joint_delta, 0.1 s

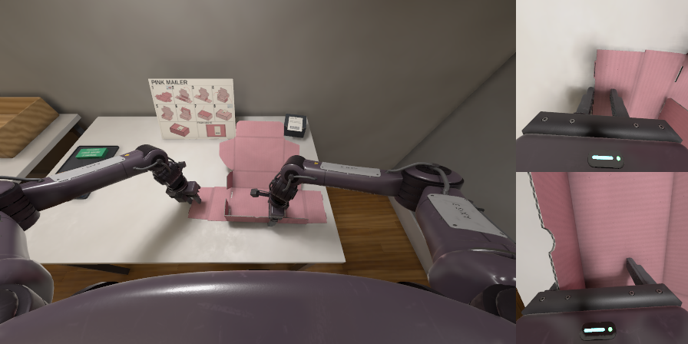R joints 64 30 -95 97 -65 -22 62, 403 -51 15, 3 15 -99, 100 -4 3, 90. L joints 65 56 -92 90 -62 -7 119, 454 274 16, 0 -14 -99, -3 -99 14, 30. Torso joints 768. Base. Head 0 54. Camera 124 1 689, 58 0 -81, 0 -100 0

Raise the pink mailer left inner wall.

R492494497476508518483501 L510494495509494499517500 B500500500
